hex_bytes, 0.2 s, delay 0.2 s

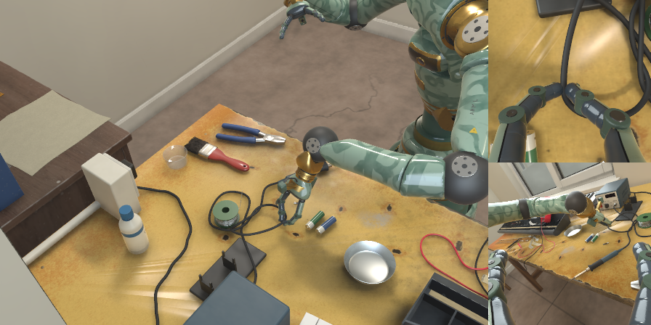R 92 552 991, 4 7 -100, -93 37 -1, 83, tips 0 -50 96, 0 49 97. L 26 759 611, -43 84 -32, -61 -1 80, 1, tips 0 2 97, 0 -9 97. Camera 792, -5 70 71, 100 7 0

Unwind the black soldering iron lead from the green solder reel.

8008008008008008000008008008008008008007F87F880F7F78017F7B148008AD81B80074D82A
